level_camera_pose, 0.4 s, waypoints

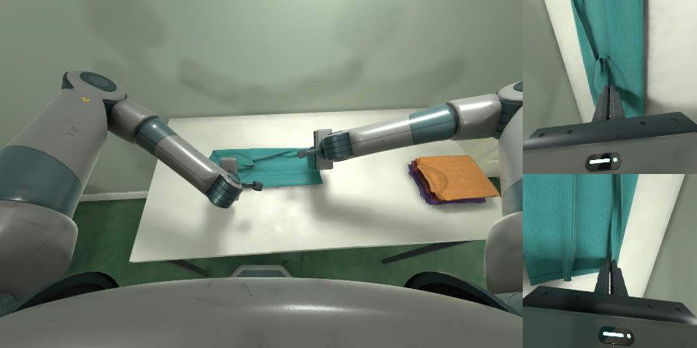R 199 611 491, -3 82 58, -5 -58 81, 4. L -102 606 404, -4 71 71, 4 71 -70, 3. Base. Head 0 57. Camera 636, 0 84 54, 100 0 0
R550653373497582558495442581004 L475652351496571571504571430003 B500500500 E500500

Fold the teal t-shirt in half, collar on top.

R550653373497582558495442581000 L475652349496571571504571430006
